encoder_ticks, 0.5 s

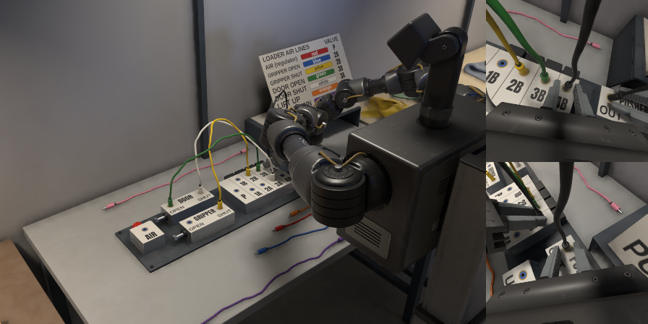R joints 85 36 -112 71 -24 26 -112, 676 -193 73, 24 67 -70, 94 -34 0, 26. L joints 83 -21 -110 53 -67 -40 -6, 657 -87 71, 71 12 -70, 17 -98 1, 26. Torso joints 729. Base. Camera -458 921 1002, 66 -53 -53, -62 -78 0
3012,2453,778,2856,1776,2340,774,26,2992,1811,798,2647,1283,1589,1980,26,729,0,0,2048

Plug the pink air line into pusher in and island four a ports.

3032,2478,775,2889,1762,2335,775,26,3008,1808,825,2682,1216,1585,2020,26,729,0,0,2048
